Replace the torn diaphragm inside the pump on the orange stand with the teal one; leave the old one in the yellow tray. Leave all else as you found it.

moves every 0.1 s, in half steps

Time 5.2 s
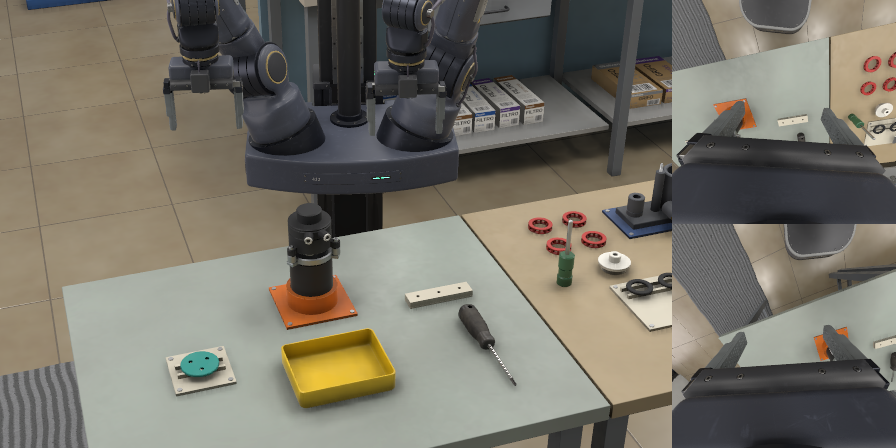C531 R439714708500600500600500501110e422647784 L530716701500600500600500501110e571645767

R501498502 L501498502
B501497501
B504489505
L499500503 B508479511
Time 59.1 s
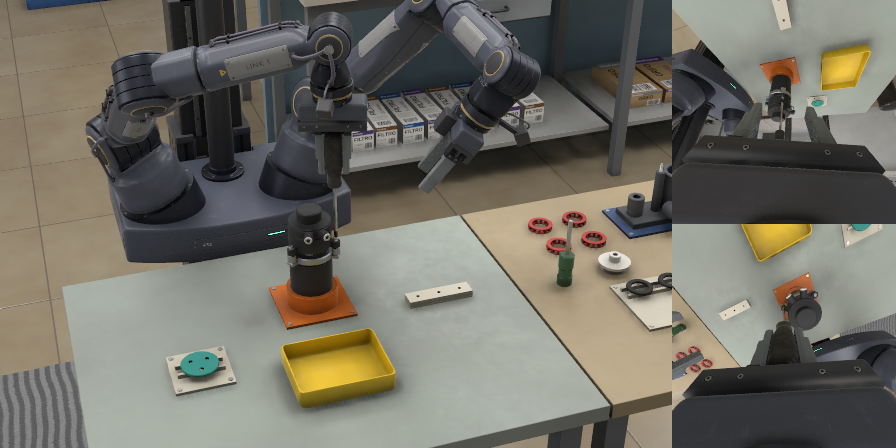C531 R497710655500600500400500505029e421671661 L534714653443582503494500400061e547662727

R498490501
R502476504500502500500
R514474515500514500500e521482525
R525486528500528500500
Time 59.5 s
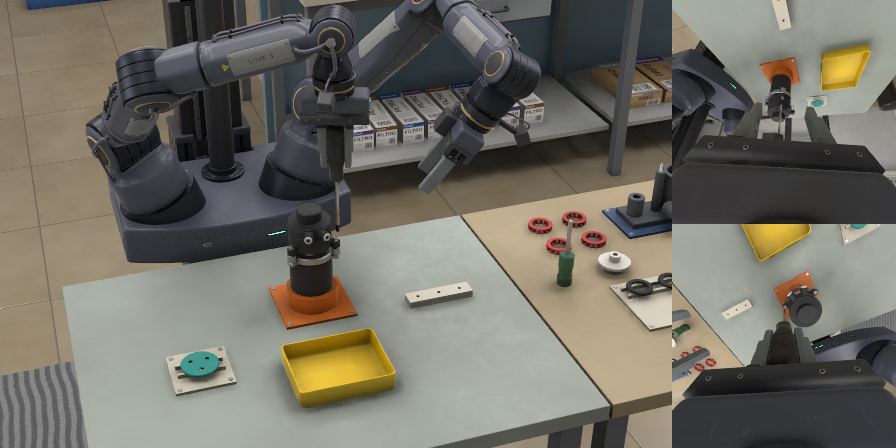C531 R499707656500600500400500509029e424669663 L534714653443582503494500400061e547662727

R512494547500536500500
R491498564500538500500
R466496566499538498500
R447498560500538500500
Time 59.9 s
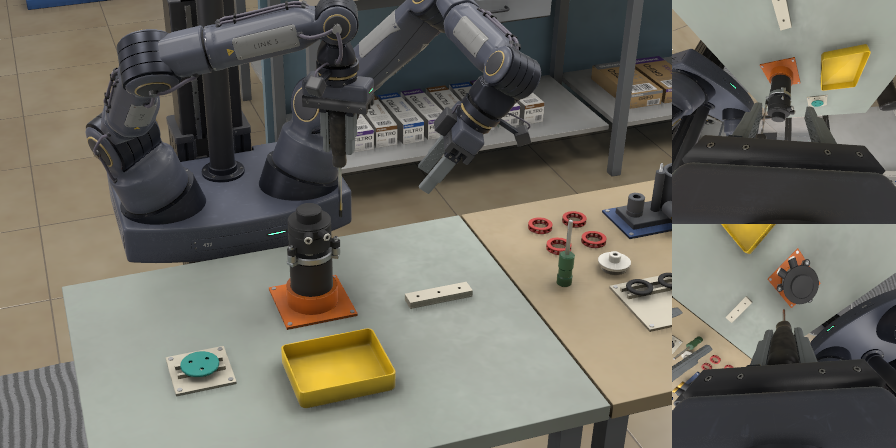C531 R498706668500600499407500536029e421663668 L534714653443582503494500400061e547662727

R433500542502536499500
R429502524502536499500
R445504496500536500500
R464508476501538502500
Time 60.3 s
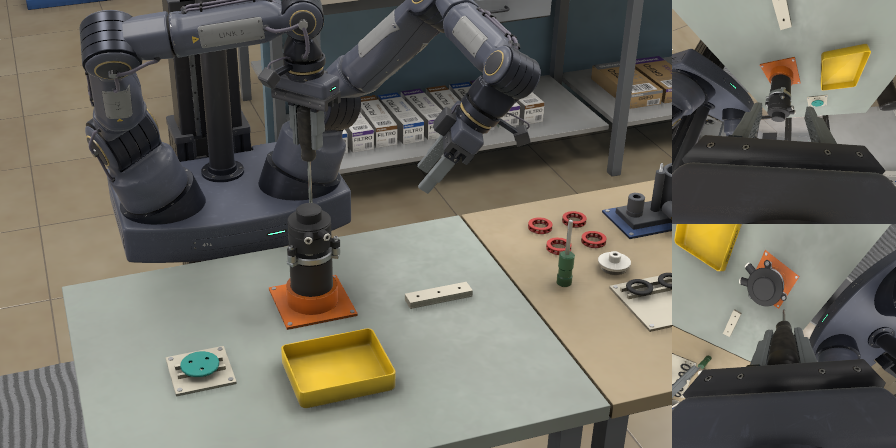C531 R485707673501600500420501560029e407657670 L534714653443582503494500400061e547662727

R481508476501538502500
R490506485500540500500e491500500
R493502495500566500500e495494509
R495500498500592500500e498486519
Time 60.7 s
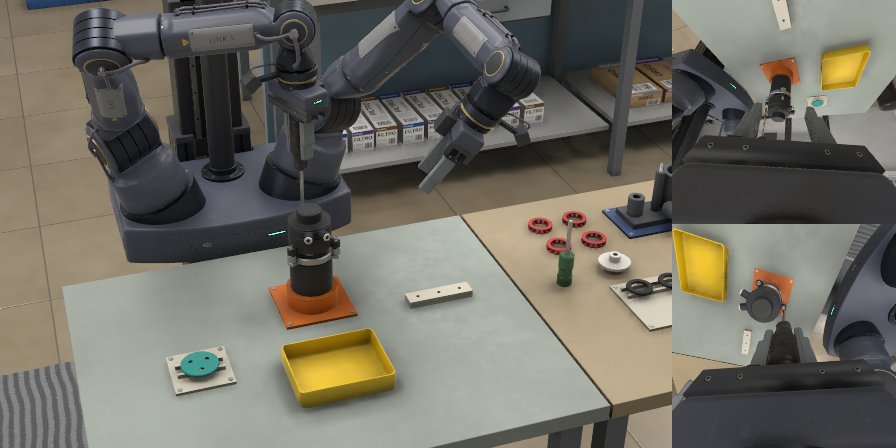C531 R483709669500600500447500585029e405656671 L534714653443582503494500400061e547663727

R498496501499604498500
R499498503500606500500
R496498502500606500500
R498498501500606500500
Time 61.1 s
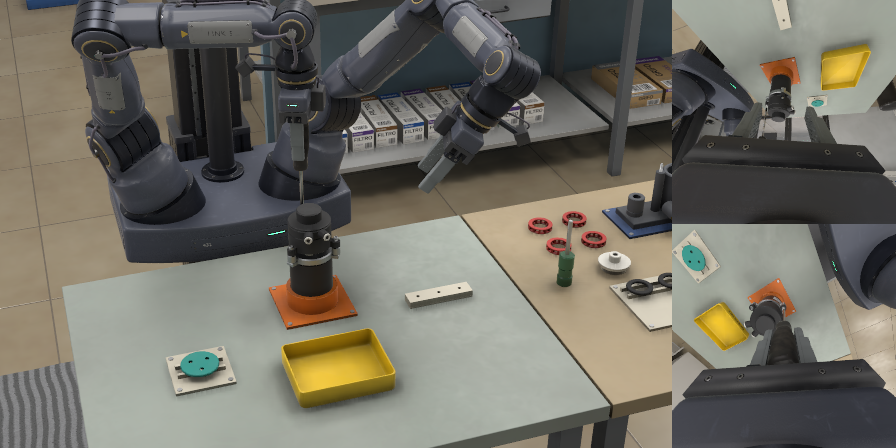C531 R483709669500600500522500597029e405652677 L534714653443582503494500400061e547663727

R496498502500608500500e503488519
R496498502500606500500
R496498502500606500500
R498498501499606498500
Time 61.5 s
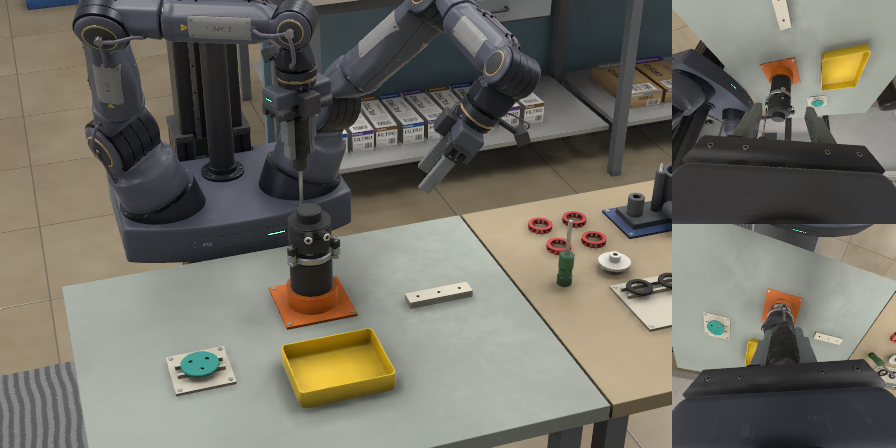C531 R483709669500600500585500552029e405649682 L534714653443582503494500400061e547662727

R498498501499608498500
R496498502500600500500
R496504502500562500500
R498510501500522500500
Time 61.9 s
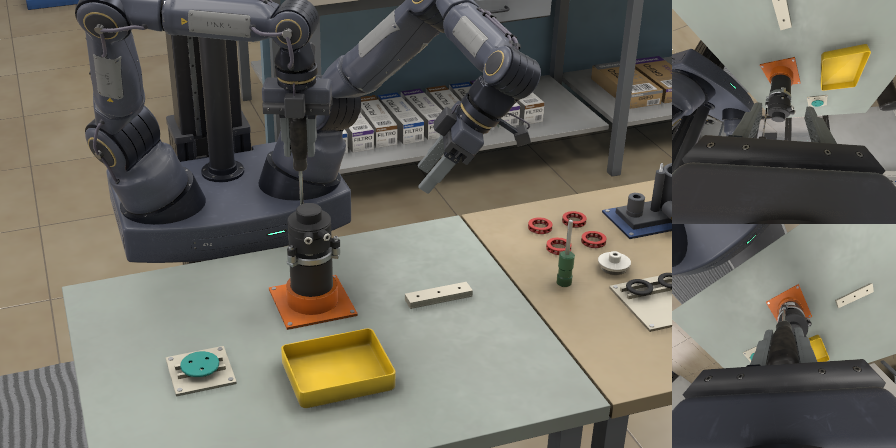C531 R483709669500600500599500487029e406647686 L534714653443582503494500400061e547662727

R496512502
R496510502
hold
hold
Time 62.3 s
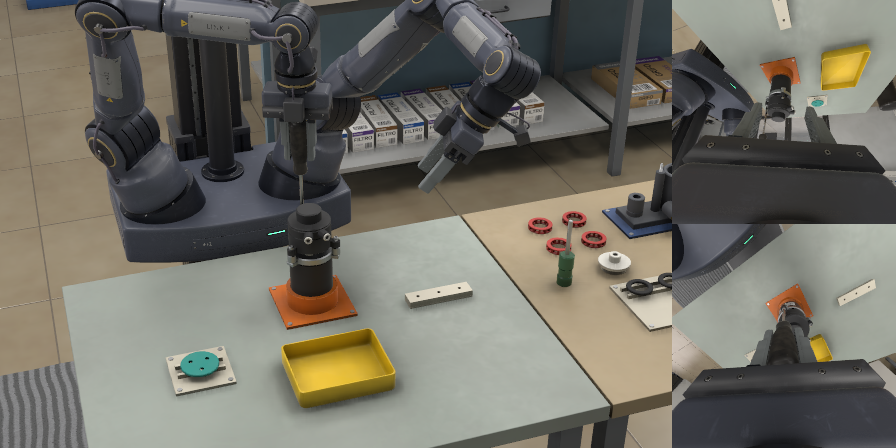C531 R483711669500600500599500485029e406647686 L534714653443582503494500400061e547662727

hold
R496506502500454500500e498508483
R498506501500410500500
R498506501500392500500
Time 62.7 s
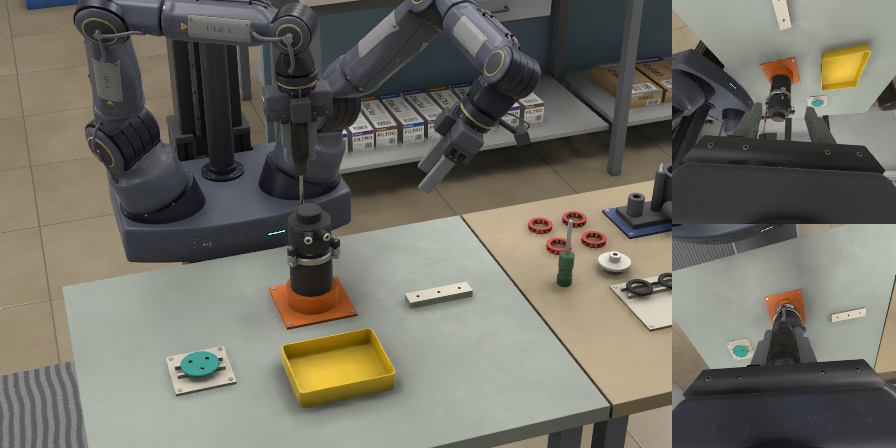C531 R483711669500600500596500527029e406648684 L534714653443582503494500400061e547662727

R498504501500388500500
R496504502500390500500
R496504502500392500500e497518470
R498504501500390500500
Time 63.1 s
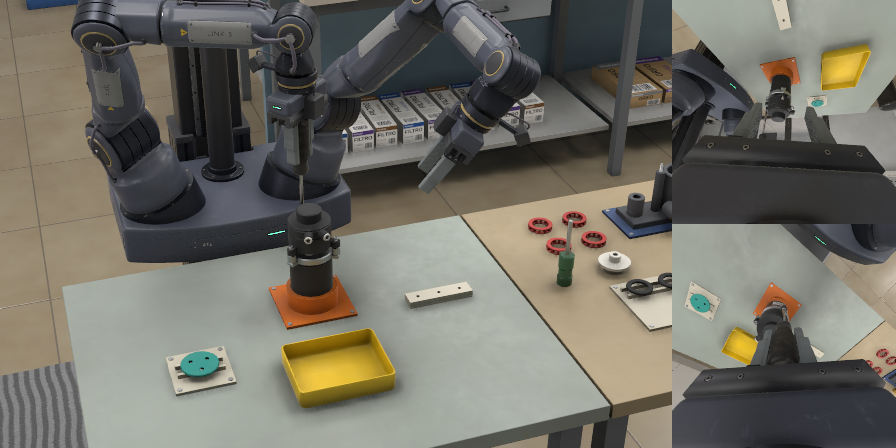C531 R483711669500600500547500588029e405651679 L534714653443582503494500400061e547663727

R498504501500388500500
R498504501500388500500
R496504502500388500500
R496504502500392500500e499522467
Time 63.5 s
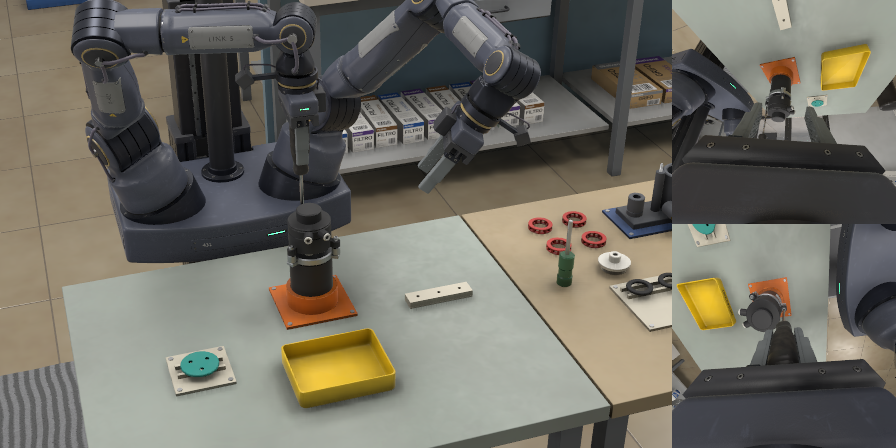C531 R483711669500600500468500595029e404654674 L534714653443582503494500400061e547663727

R496504502500390500500
R498504501502390499500
R498504501502392499500
R498504501500390500500e504530467
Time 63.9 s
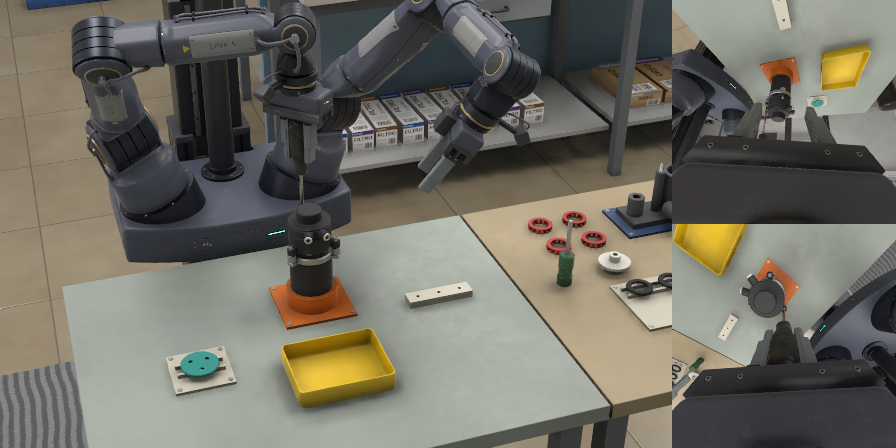C531 R483711669500600500409500543029e405659668 L534714653443582503494500400061e547662727

R496504502500398500500
R496496502502434499500
R496488502502482499500
R497488504500540500500
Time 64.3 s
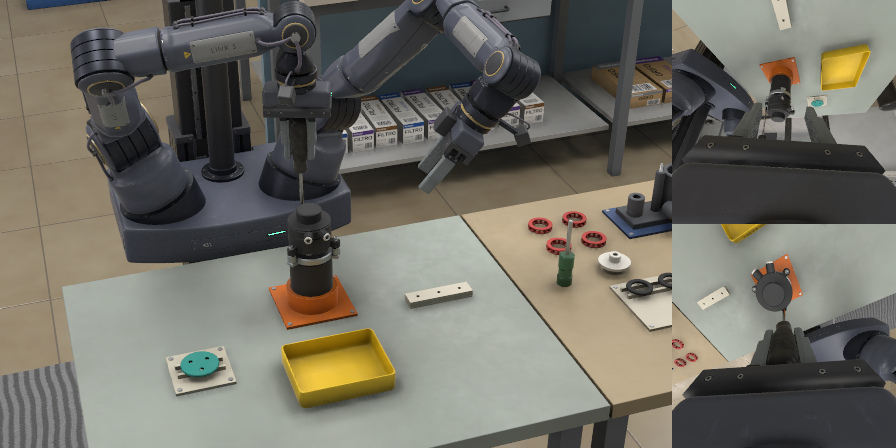C531 R483710669500600501400500507029e405662664 L534714653443582503494500400061e547662727

R499494503500584500500
R498498501500602500500e498480523
R497496499500610500500
R498498501500608500500
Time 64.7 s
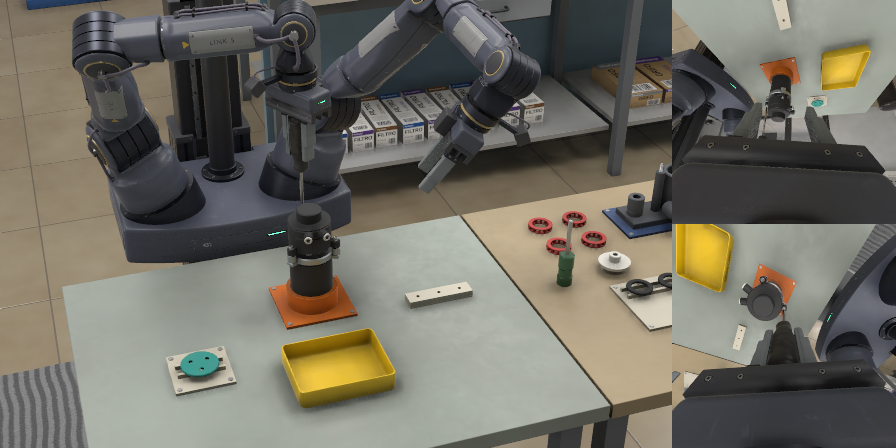C531 R483710669500600500429500570029e405658670 L534714653443582503494500400061e547663727

R497498504500606500500
R496498502500610500500e500482522
R496498502500608500500
R498498501500608500500
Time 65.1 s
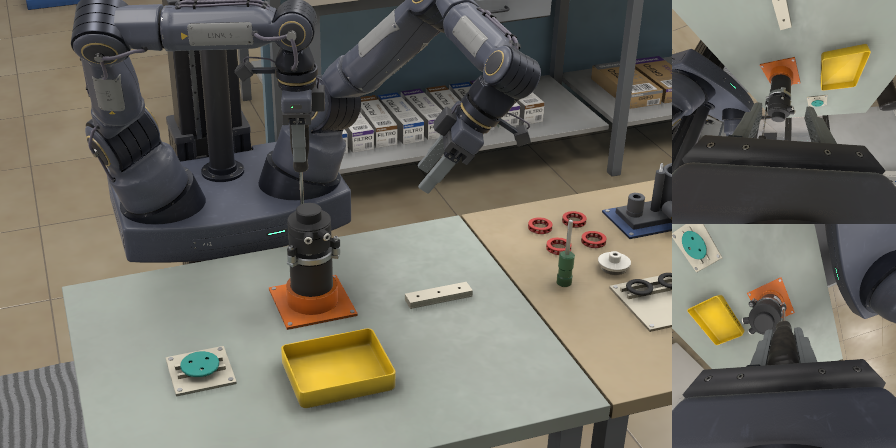C531 R483710669500600500511500599029e405653675 L534714653443582503494500400061e547662727

R496498502500608500500
R496498502500608500500
R496498502500606500500e503490519
R498498501500610500500
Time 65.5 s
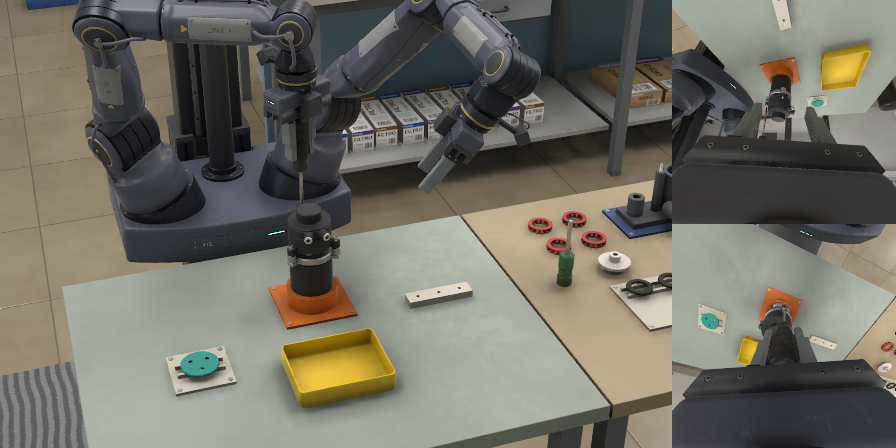C531 R483710669500600500580500560029e405650681 L534714653443582503494500400061e547662727

R498498501500608500500
R496498502500606500500
R496500502497600499500
R496506502497562499500
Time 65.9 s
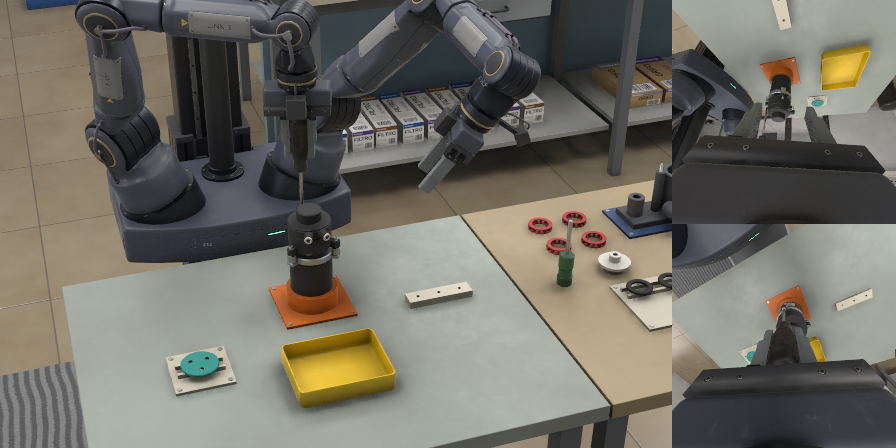C531 R483710669500600499599500490029e406647686 L534714653443582503494500400061e547662727

R496514502500514500500
R498512501502458499500
R498504501500414500500e496514473
R498504501500392500500
